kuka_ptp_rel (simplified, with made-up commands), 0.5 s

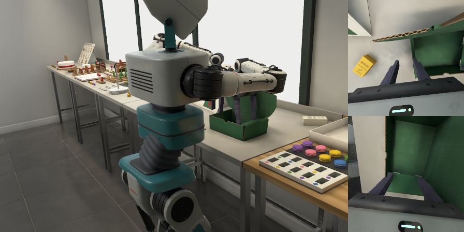R joints 82 4 -84 75 79 -99 -21, 471 11 77, 0 -9 -100, 100 2 0, 89. L joints 111 40 -121 100 102 -73 54, 468 222 89, 0 4 -100, 2 -100 -4, 50. Torso joints 354. Base. Camera -600 -1045 582, 51 81 -30, 83 -55 -6

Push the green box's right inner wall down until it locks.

R: PTP_REL {A1 1.71, A2 -0.36, A3 1.49, A4 0.65, A5 1.25, A6 -2.02, A7 0.76}
R: GRIP(89.5)
L: PTP_REL {A1 0.72, A2 0.92, A3 0.54, A4 1.03, A5 0.19, A6 -0.23, A7 0.09}
L: GRIP(50.1)
SET_torso({t1 1.3})
